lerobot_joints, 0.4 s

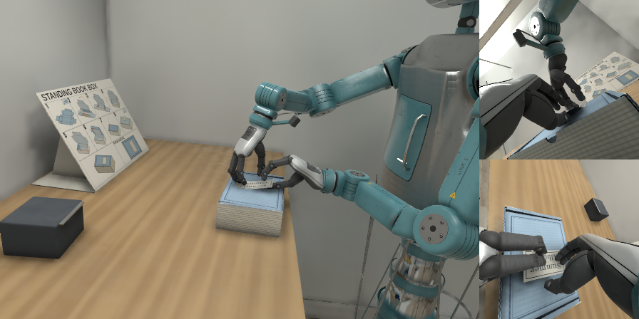R joints 64 9 -66 77 49 -77 17, 511 14 91, -17 -15 -97, 72 65 -23, 46, tips 15 16 124, 21 76 125, 4 77 125. L joints 18 16 -67 101 -77 -70 98, 463 35 93, 85 -4 -53, -53 -13 -84, 18, tips 15 -29 124, 20 -62 126, 4 -62 125. Torso joints 366. Base. Camera 499 918 439, 5 -95 -32, -99 -8 8
{"right_j1.pos": 64.5, "right_j2.pos": 8.8, "right_j3.pos": -65.8, "right_j4.pos": 77.4, "right_j5.pos": 49.2, "right_j6.pos": -77.0, "right_j7.pos": 17.4, "right_grip.pos": 47, "right_thumb_x.pos": 14.7, "right_thumb_y.pos": 15.6, "right_thumb_z.pos": 124.5, "right_index_x.pos": 21.0, "right_index_y.pos": 75.5, "right_index_z.pos": 125.1, "right_middle_x.pos": 4.1, "right_middle_y.pos": 76.8, "right_middle_z.pos": 125.0, "left_j1.pos": 17.6, "left_j2.pos": 16.1, "left_j3.pos": -67.3, "left_j4.pos": 101.0, "left_j5.pos": -76.9, "left_j6.pos": -69.9, "left_j7.pos": 98.1, "left_grip.pos": 19, "left_thumb_x.pos": 14.6, "left_thumb_y.pos": -29.2, "left_thumb_z.pos": 124.1, "left_index_x.pos": 20.5, "left_index_y.pos": -62.4, "left_index_z.pos": 126.3, "left_middle_x.pos": 4.1, "left_middle_y.pos": -62.5, "left_middle_z.pos": 125.1, "t1.pos": 365.9, "forward.pos": 0.0, "left.pos": 0.0, "turn_left.pos": 0.0}

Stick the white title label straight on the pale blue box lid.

{"right_j1.pos": 64.4, "right_j2.pos": 8.5, "right_j3.pos": -66.1, "right_j4.pos": 76.4, "right_j5.pos": 49.2, "right_j6.pos": -77.0, "right_j7.pos": 17.1, "right_grip.pos": 55, "right_thumb_x.pos": 14.8, "right_thumb_y.pos": 15.6, "right_thumb_z.pos": 124.5, "right_index_x.pos": 21.5, "right_index_y.pos": 85.3, "right_index_z.pos": 125.8, "right_middle_x.pos": 3.9, "right_middle_y.pos": 80.6, "right_middle_z.pos": 126.0, "left_j1.pos": 17.6, "left_j2.pos": 16.0, "left_j3.pos": -67.3, "left_j4.pos": 101.1, "left_j5.pos": -76.8, "left_j6.pos": -69.9, "left_j7.pos": 98.0, "left_grip.pos": 27, "left_thumb_x.pos": 15.8, "left_thumb_y.pos": -22.7, "left_thumb_z.pos": 124.5, "left_index_x.pos": 21.5, "left_index_y.pos": -63.9, "left_index_z.pos": 125.4, "left_middle_x.pos": 4.1, "left_middle_y.pos": -64.0, "left_middle_z.pos": 125.2, "t1.pos": 365.6, "forward.pos": 0.0, "left.pos": 0.0, "turn_left.pos": 0.0}
